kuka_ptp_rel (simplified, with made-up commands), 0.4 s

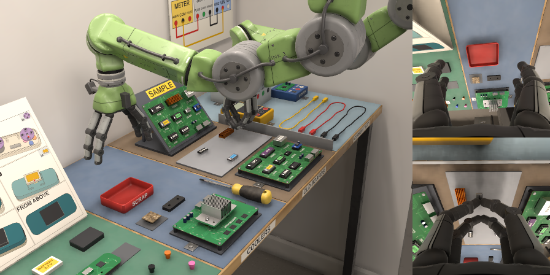R joints -8 4 32 59 149 116 -38, 522 -103 54, -2 14 -99, -99 -14 0, 0, tips 18 -8 146, 18 6 145, -18 4 146, -18 -6 146. L joints 16 2 53 50 132 132 -155, 531 330 149, 0 0 -100, 0 -100 0, 126, tips 18 74 147, 18 -74 147, -18 -74 147, -18 74 147. Torso joints 834. Base. Camera -306 954 647, 61 -67 -43, -75 -66 -3

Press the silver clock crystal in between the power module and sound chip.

R: PTP_REL {A1 -3.80, A2 -17.13, A3 8.30, A4 14.73, A5 -4.64, A6 8.11, A7 0.44}
L: PTP_REL {A1 -0.03, A2 0.15, A3 -0.12, A4 -0.10, A5 0.03, A6 -0.07, A7 0.07}
